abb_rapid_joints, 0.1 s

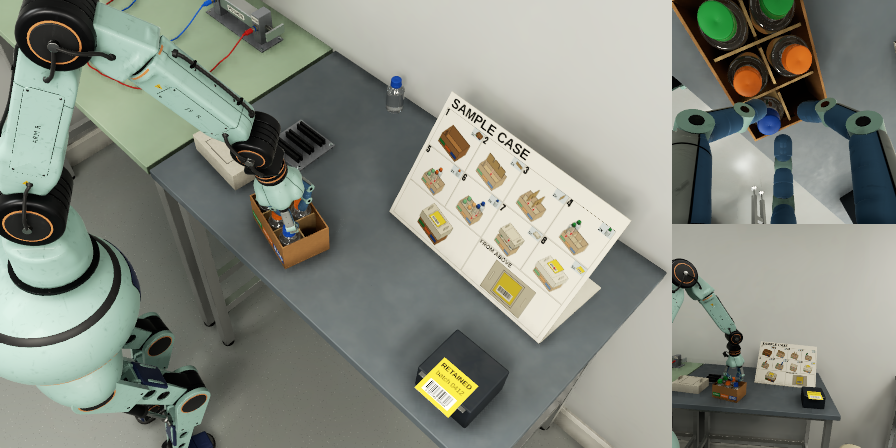R joints 30 12 124 21 28 10, 378 -193 123, 22 0 -97, 52 -85 12, 33, tips 0 -26 146, 20 11 145, -21 11 146. Torso joints 287. Base. Camera -41 -926 1217, 35 48 -80, 80 -60 -1
MoveAbsJ [30.3,12.1,124.0,21.5,28.2,10.0], vmax, fine, tool0;
g_MoveTo 32.5;
Set_thumb [0.0,-26.1,145.8];
Set_index [19.5,11.0,145.2];
Set_middle [-21.5,11.4,145.9];
Set_torso [287.4];
Set_base [0.0,0.0,0.0];

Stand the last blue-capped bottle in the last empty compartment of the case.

MoveAbsJ [25.9,13.4,120.0,20.3,28.5,14.7], vmax, fine, tool0;
g_MoveTo 40.4;
Set_thumb [0.0,-29.1,146.8];
Set_index [24.4,13.7,146.0];
Set_middle [-24.4,13.5,146.7];
Set_base [-0.1,0.0,0.0];
